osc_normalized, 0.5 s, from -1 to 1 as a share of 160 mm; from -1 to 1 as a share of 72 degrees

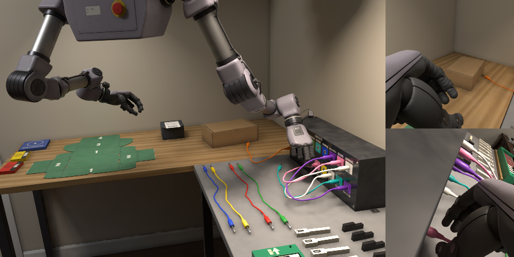R 267 -553 81, 4 -8 -100, -91 -42 -1, 23, tips 15 28 124, 22 66 125, 5 66 125, -11 40 66, -27 38 60. L 259 131 253, 11 -66 -75, -97 8 -21, 22, tips 15 -28 124, 22 -65 125, 5 -66 125, -11 -40 66, -27 -38 59. Base. Camera -987 -615 596, 89 36 -29, 36 -93 -6

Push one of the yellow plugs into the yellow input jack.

[-0.238, 0.210, 0.304, 0.129, 0.007, 0.400, 0.52, 0.000, 0.000, 0.000, 0.000, 0.000, 0.000, 0.000, 0.000, 0.000, 0.000, 0.000, 0.000, 0.000, 0.000, 0.000, 0.000, 0.000, 0.000, 0.000, 0.000, 0.000, 0.53, 0.000, 0.000, 0.000, 0.000, 0.000, 0.000, 0.000, 0.000, 0.000, 0.000, 0.000, 0.000, 0.000, 0.000, 0.000, 0.000, 0.000, 0.000]
